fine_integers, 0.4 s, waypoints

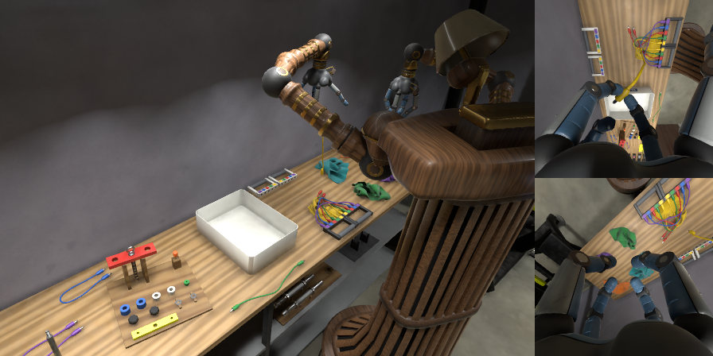R 569 -155 526, 0 0 -100, 81 58 0, 44, tips 0 -32 178, 31 0 179, 0 31 178, -32 0 179. L 666 242 546, 0 1 -100, -30 -95 -1, 163, tips 0 148 155, 15 0 178, 0 -34 132, -14 0 178. Base. Camera -830 914 1170, 80 -25 -54, -26 -96 5
56915,-15549,52550,14374,27933,69,4351,0,-3173,17847,3146,-8,17861,24,3138,17850,-3169,-6,17874,66642,24238,54565,-31000,4744,-4,16270,0,14807,15486,1515,-22,17798,7,-3423,13226,-1394,-37,17782,0,0,0

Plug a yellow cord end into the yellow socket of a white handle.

56985,-15640,52510,14369,27931,68,4362,0,-3181,17847,3129,-8,17885,24,3148,17846,-3178,-5,17869,66720,24145,54559,-31006,4743,-1,16287,0,14824,15469,799,-30,17412,6,-3370,13272,-560,-20,17319,5198,-8974,99
